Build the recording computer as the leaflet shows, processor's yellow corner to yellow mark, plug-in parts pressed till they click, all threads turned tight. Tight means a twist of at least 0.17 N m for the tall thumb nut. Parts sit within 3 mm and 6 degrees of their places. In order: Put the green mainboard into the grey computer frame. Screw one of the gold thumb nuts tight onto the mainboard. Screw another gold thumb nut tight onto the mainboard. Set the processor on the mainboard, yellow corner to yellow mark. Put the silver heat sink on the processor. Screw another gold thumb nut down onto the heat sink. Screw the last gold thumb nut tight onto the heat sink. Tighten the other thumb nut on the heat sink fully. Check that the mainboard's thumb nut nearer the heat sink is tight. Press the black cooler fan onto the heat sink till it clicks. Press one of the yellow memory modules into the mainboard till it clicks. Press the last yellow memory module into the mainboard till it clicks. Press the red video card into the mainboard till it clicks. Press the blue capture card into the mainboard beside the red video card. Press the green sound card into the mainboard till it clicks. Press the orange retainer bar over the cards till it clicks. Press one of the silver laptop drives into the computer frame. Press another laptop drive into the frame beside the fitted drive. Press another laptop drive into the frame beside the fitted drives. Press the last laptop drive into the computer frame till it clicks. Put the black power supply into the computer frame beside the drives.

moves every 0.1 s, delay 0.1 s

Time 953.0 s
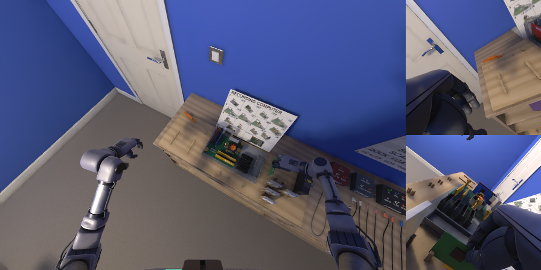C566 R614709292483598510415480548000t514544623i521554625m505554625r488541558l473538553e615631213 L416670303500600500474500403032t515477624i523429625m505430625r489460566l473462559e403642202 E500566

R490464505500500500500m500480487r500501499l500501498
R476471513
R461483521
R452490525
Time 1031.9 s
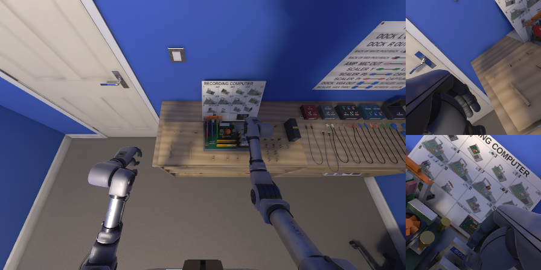C566 R574704357500600505495495600003t516537624i521555625m505554625r488543556l472540551e562644252 L420672296500600500503500400021t515471625i522435625m505436625r489460566l473463559e417649194 E500566

hold
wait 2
R500501500499499500500
R500503500
R500505500499499501500
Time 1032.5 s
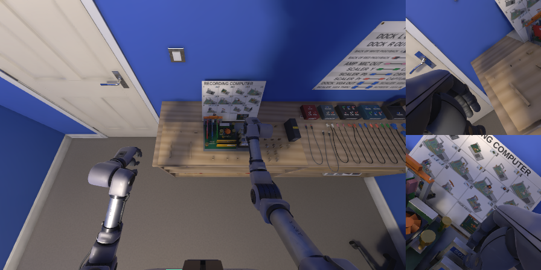C566 R574705357500600504494496600003t516537624i521555625m505554625r488543556l472540551e562643253 L420672296500600500503500400021t515471625i522435625m505436625r489460566l473463559e417649194 E500566

R500505499
R499507497t506540477i498476487m500480488
R498510496
R498512495
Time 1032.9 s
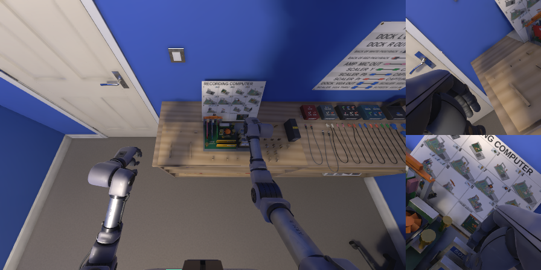C566 R574705357499600504493496600003t516537624i521555625m505554625r488543556l472540551e562643253 L420672296500600500503500400021t515471625i522435625m505436625r489460566l473463559e417649194 E500566

R498513494
R497515493t506541476i498478489m500479487
R497517492
R496519492
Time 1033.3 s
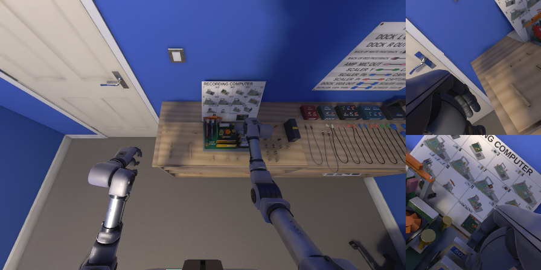C566 R574706357499600505493495600002t515537624i521555625m505554625r488543556l472540551e562643253 L420672296500600500503500400021t515471625i522435625m505436625r489460566l473463559e417650194 E500566

R499501498500500500500
R499500498499500500500
R499502499
hold
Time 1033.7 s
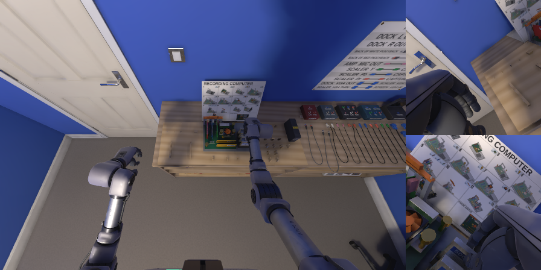C566 R574705357500600505494495600003t515537624i521555625m505554625r488543556l472540551e562643253 L420672296500600500503500400021t515471625i522435625m505436625r489460566l473463559e417649194 E500566

hold
hold
R499502499499500501500
hold
R499502499499500500500t504532485i499483493m500484491
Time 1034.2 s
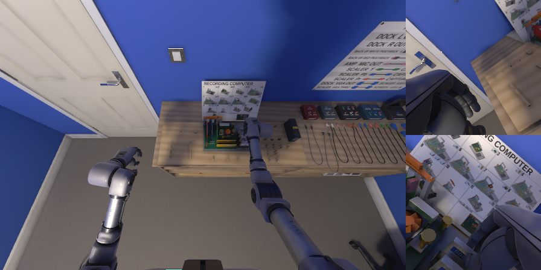C566 R574705357499600504494496600003t515537624i521555625m505554625r488543556l472540551e562643253 L420672296500600500503500400021t515471625i522435625m505436625r489460566l473463559e417649194 E500566

Rt501512496i500494498m500494497
Rt500499500i500501500m500501500
hold
Ri500501500
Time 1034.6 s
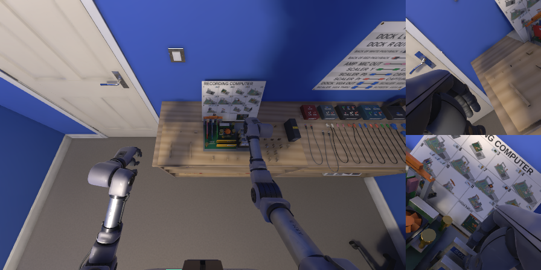C566 R574705357500600504494496600006t515535624i521557626m505556626r488543556l472540551e562643253 L420672296500600500503500400021t515471625i522435625m505436625r489460566l473463559e417649194 E500566

Rt500500499m500500499
Rt500498500i500502500m500502500
Rt500496499i500504499m500504499
Rt500496500i500504499m500504500
Ri500502500m500502500
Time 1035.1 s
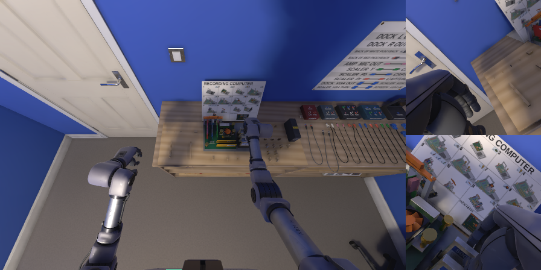C566 R574706357499600504494496600010t515534624i522559626m505558625r488543556l472540551e562643253 L420672296500600500503500400021t515471625i522435625m505436625r489460566l473463559e417649194 E500566

R500499500
R501491499t500496501
R503482498500501500500t500496501m500499500
R512478492500506500500t500499501m500501500r500499502l500499501
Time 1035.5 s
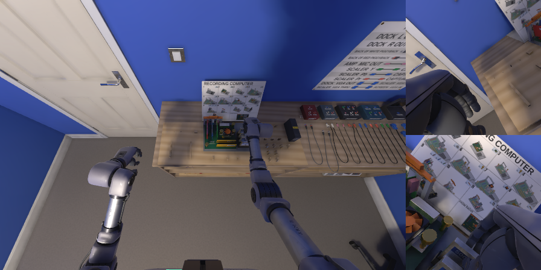C566 R574705357499600503494496600013t515533623i522561625m505560625r488543556l472540551e562643253 L420672296500600500503500400021t515471625i522435625m505436625r489460566l473463559e417649194 E500566

R523479486500513500500t500502500m500501500r500499505l500499504
R534484478499518500500r500499505l501497505
R540486474499521500500t500502500r500499505l501498506
R544487472499523500500r500499505
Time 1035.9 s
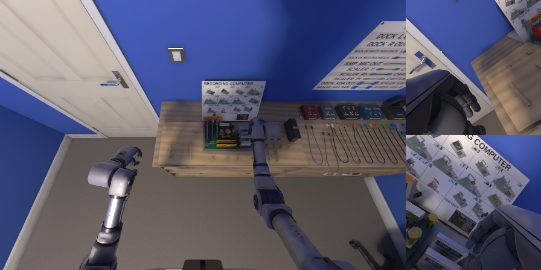C566 R583696351500600503510497599015t515531624i522561626m505561625r488542560l473539554e566647246 L420672296500600500503500400021t515471625i522435625m505436625r489460566l473463559e417649194 E500566

R542489472499523500500r500499504l500500503
R537494476500520500500r500499503
R529500481500516500500
R518507488499510500500
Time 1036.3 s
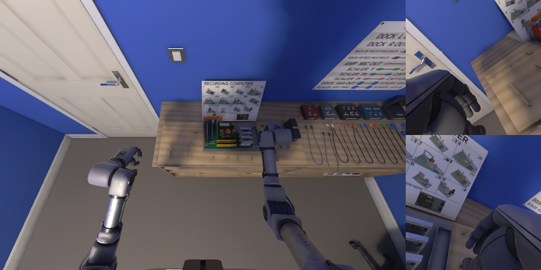C566 R600692340500600503541497591014t515532624i522561626m505561625r489541565l473537559e574649237 L420672296500600500503500400021t515471625i522435625m505436625r489460566l473463559e417649194 E500566

R508510495
R502508499
hold
hold
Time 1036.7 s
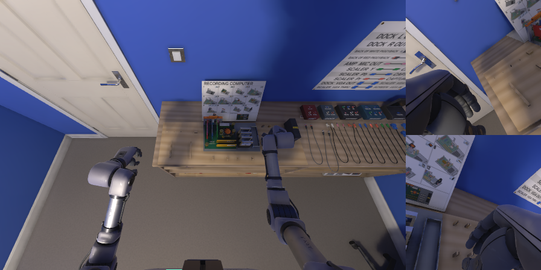C566 R605695337501600502549498587014t515532624i522561626m505561625r489540566l473537559e577650234 L420672296500600500503500400021t515471625i522435625m505436625r489460566l473463559e417649194 E500566

hold
R499501500 B503500500
B512500500
L500500501 B525500500
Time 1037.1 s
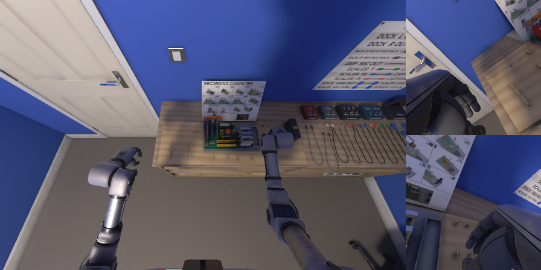C566 R605695337501600502548498587014t515532624i522561626m505561625r489540566l473537559e576650235 L420672296500600500503500400021t515471625i522435625m505436625r489460566l473463559e417649194 E500566

B538500500
B550499500
B558499500
B562500500
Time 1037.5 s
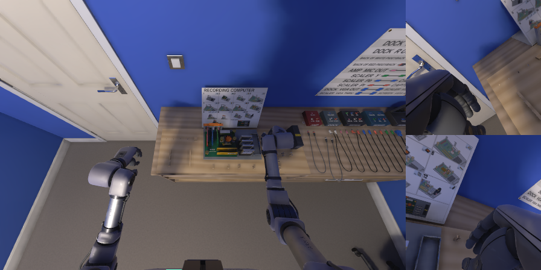C566 R601694336501600502549498587014t515532624i522561626m505561625r489540566l473537559e572649231 L416672296500600500502500400021t515471625i522435625m505436625r489460566l473463559e413649192 E500566

B564500501
R500500500 B564500501
B562499500
B554499500
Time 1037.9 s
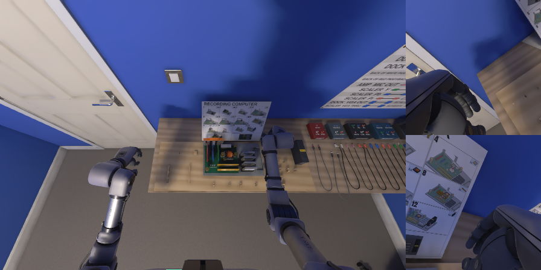C565 R603689336501600502548498588014t515532624i522561626m505561625r489540566l473537559e575644234 L418667295500600500504500400021t515471625i522435625m505436625r489460566l473463559e416644193 E500566

B544500500
B533500500
B520500500
hold
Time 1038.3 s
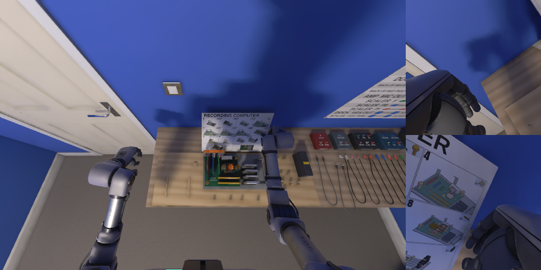C566 R604697334501600502548498588014t515532624i522561626m505561625r489540566l473537559e576652230 L419675293500600500503500400021t515471625i522435625m505436625r489460566l473463559e417652190 E500566

hold
hold
hold
hold
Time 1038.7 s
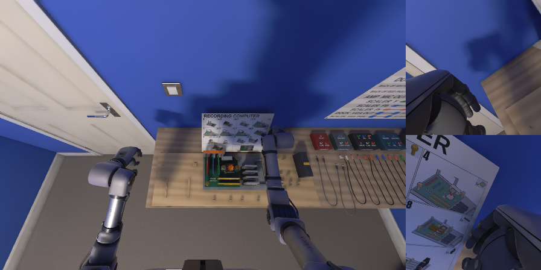C567 R603694333501600502548498588014t515532624i522561626m505561625r489540566l473537559e575649231 L418672291500600500504500400021t515471625i522435625m505436625r489460566l473463559e416649190 E500566

hold
R508500495500504500500t500497500i500503500m500503500
R517501489500509500500t500494500i501506500m500506500
R529502481500515500500t500491500i501509500m500509500
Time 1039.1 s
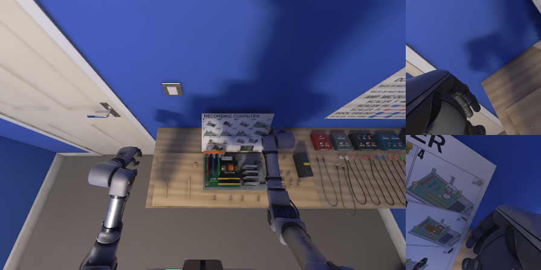C567 R605694332501600502551498586017t515531624i522563625m505563625r489540566l473537559e576649231 L418672291500600500504500400021t515471625i522435625m505436625r489460566l473463559e416649190 E500566

R536502476500519500500t500490500i501510500m500510500
R543503472499522500500t500489500i501511500m500511500
R545503470499524500500t500489500i501511500m500511500
R546503470499525500500t500492500
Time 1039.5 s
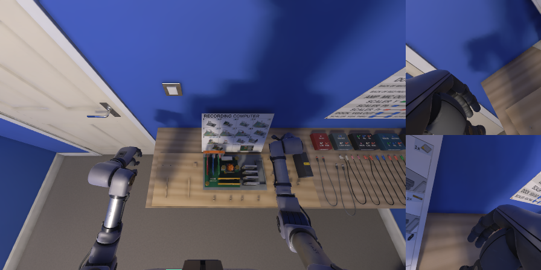C567 R621695322501600501573499568042t515519624i523576626m505576625r489540566l473537559e583649225 L418672291500600500504500400021t515471625i522435625m505436625r489460566l473463559e416649190 E500566

R546503470500524500500
R544503471500523500500
R545503470499524500500
R544503471499524500500
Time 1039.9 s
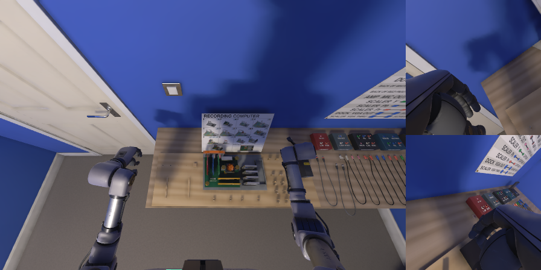C567 R638697311501600501591499542053t515513624i524581625m505581625r489540566l473537559e594645220 L418672291500600500504500400021t515471625i522435625m505436625r489460566l473463559e416649190 E500566

R543503472499523500500
R538506475499520500500
R532508479499517500500
R519512488500511500500
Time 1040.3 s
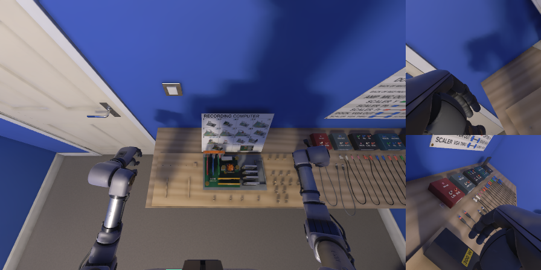C567 R658699298500600500600500507053t515513624i524581625m505581625r489540566l473537559e603641220 L418672291500600500504500400021t515471625i522435625m505436625r489460566l473463559e416649190 E500566

R507513495
R501509499
hold
hold
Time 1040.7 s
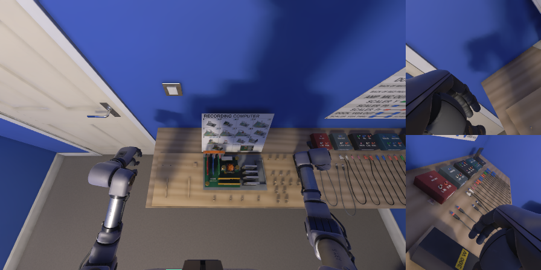C567 R661703296500600500600500501053t515513624i524581625m505581625r489540566l473537559e603640221 L418672291500600500504500400021t515471625i522435625m505436625r489460566l473463559e416649190 E500566

hold
R499508500
R499515500499500499500
R499519499
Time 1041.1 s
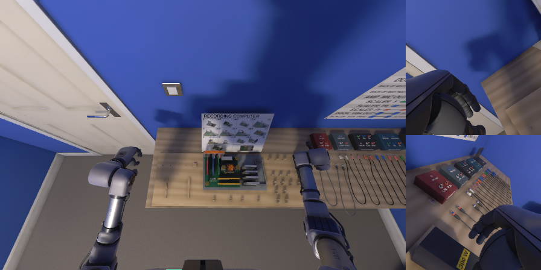C567 R661705296500600500600500501053t515513624i524581625m505581625r489540566l473537559e602640222 L418672291500600500504500400021t515471625i522435625m505436625r489460566l473463559e416649190 E500566

R499518500
R500516500
R500513500
R500508499
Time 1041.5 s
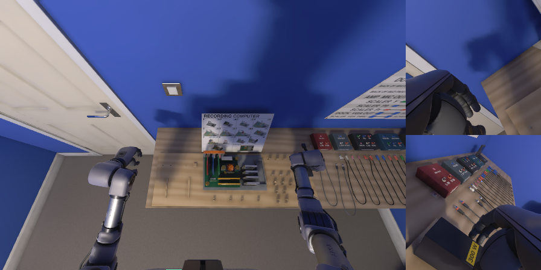C567 R661712296501600499600499501053t515513624i524581625m505581625r489540566l473537559e599641225 L418672291500600500504500400021t515471625i522435625m505436625r489460566l473463559e416649190 E500566

hold
hold
Rt500503500i500498500m500498500
Rt500506500i500495500m500495500
Rm500495500
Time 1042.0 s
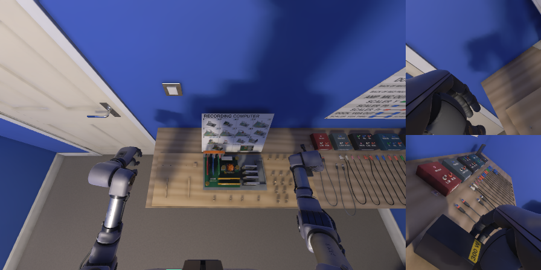C567 R661714296501600499600499501053t515513624i524581625m505581625r489540566l473537559e598642226 L418672291500600500504500400021t515471625i522435625m505436625r489460566l473463559e416649190 E500566

Rt500505500i500495500m500495500
Rt500504500i500495500m500495500
Rt500504500i499495500m500495500
Rt500504500i499494500m500499500
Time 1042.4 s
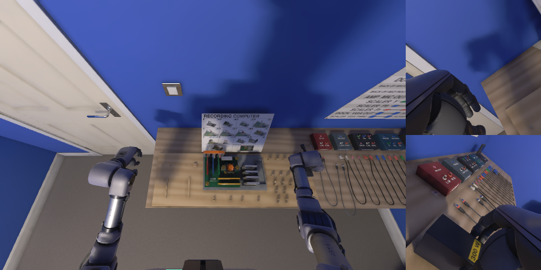C567 R661714296501600499600499501041t515519624i523575626m505575625r489540566l473537559e598642226 L418672291500600500504500400021t515471625i522435625m505436625r489460566l473463559e416649190 E500566

Rt500507499i500496499m500496499
Rt502524494i499488497m500488496r500500498l500500498
Rt504539485i498480494m500481492r500500497
Rt505542482i498478493m500479491l500500497
Rt505542482i498476493m500477492r500500497
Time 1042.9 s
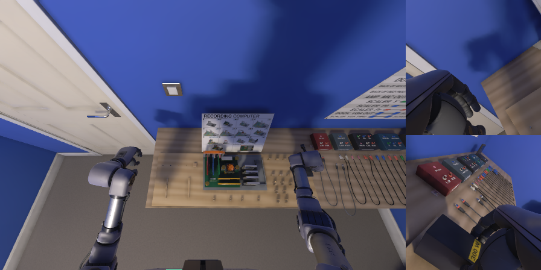C567 R661714296501600499600499501034t515523624i523572625m505572625r489540563l473537557e598642226 L418672291500600500504500400021t515471625i522435625m505436625r489460566l473463559e416649190 E500566

Rr500500497l500500498
Rl500500498
Rm500477491r500501497l500500498
R500498500
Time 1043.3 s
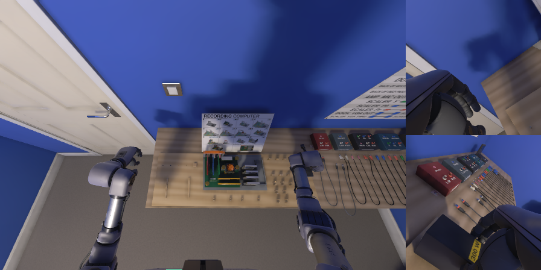C567 R661714296501600499600499501034t515523624i523572625m505572625r489540560l473537555e598642226 L418672291500600500504500400021t515471625i522435625m505436625r489460566l473463559e416649190 E500566

R500491500r500501497l500501498
R498482500
R493473501
R483469499t506542481m500478491r500501499l500501499
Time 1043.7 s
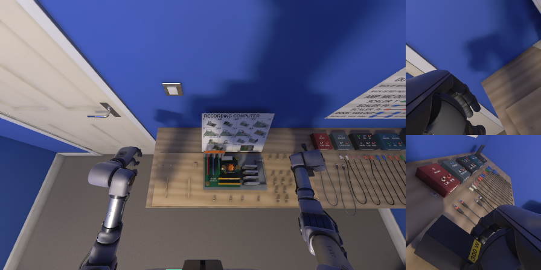C567 R660709295501600499600499501034t514523624i523572626m505572625r488541557l473538552e599642224 L418672291500600500504500400021t515471625i522435625m505436625r489460566l473463559e416649190 E500566

R469477496
R457487494
R449494494r500501499l500501499
R449495494
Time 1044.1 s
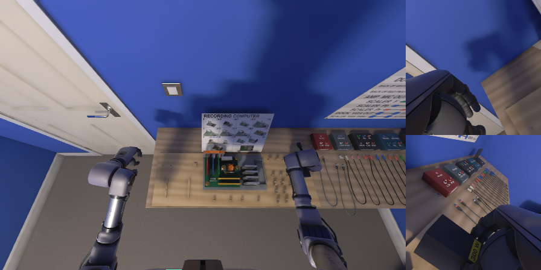C567 R645702293501600499600499501034t515523624i523572626m505572625r488542556l472539552e598644215 L418672291500600500504500400021t515471625i522435625m505436625r489460566l473463559e416649190 E500566

R448495494501500501500
R449497493
R449497493
R448496493
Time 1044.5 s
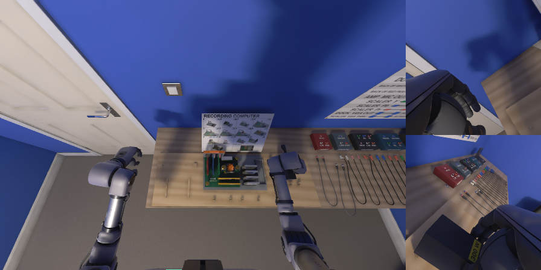C567 R623701290501600500600499501034t515523624i523572626m505572625r488543555l472540551e585650209 L418672291500600500504500400021t515471625i522435625m505436625r489460566l473463559e416649190 E500566

R447496493
R450497493
R455500495
R464504496
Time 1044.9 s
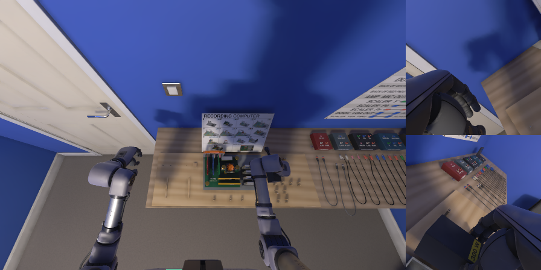C567 R602700286501600500600499501034t515523624i523572626m505572625r488543555l472540551e566655206 L418672291500600500504500400021t515471625i522435625m505436625r489460566l473463559e416649190 E500566

R479508497
R491510499
R499507500
hold
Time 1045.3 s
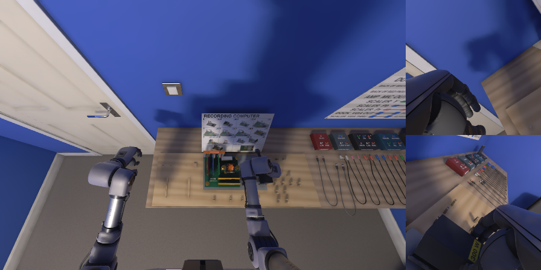C567 R594704285500600500600500501034t515523624i523572626m505572625r488543555l472540551e556655204 L418672291500600500504500400021t515471625i522435625m505436625r489460566l473463559e416649190 E500566

hold
hold
R501499500
R501501501
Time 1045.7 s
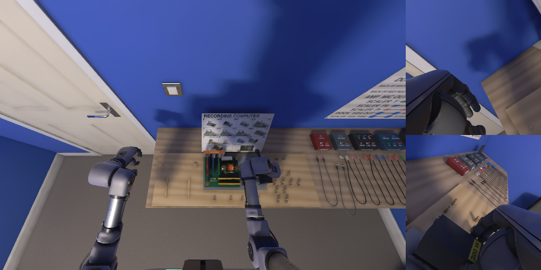C567 R594705285500600500600500501034t515523624i523572626m505572625r488543555l472540551e556655204 L418672291500600500504500400021t515471625i522435625m505436625r489460566l473463559e416649190 E500566

R502503501
R502504501
R501504500499500500500
R500503500
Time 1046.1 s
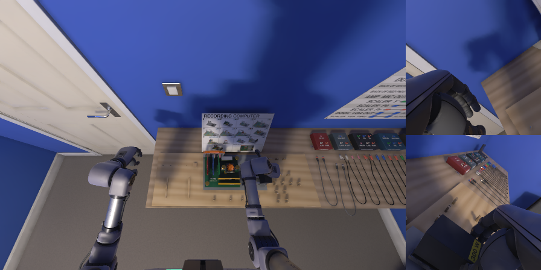C567 R594707285500600500600500501034t515523624i523572626m505572625r488543555l472540551e556655204 L418672291500600500504500400021t515471625i522435625m505436625r489460566l473463559e416649190 E500566

R500503501
R501504501
R501504501
R500503500
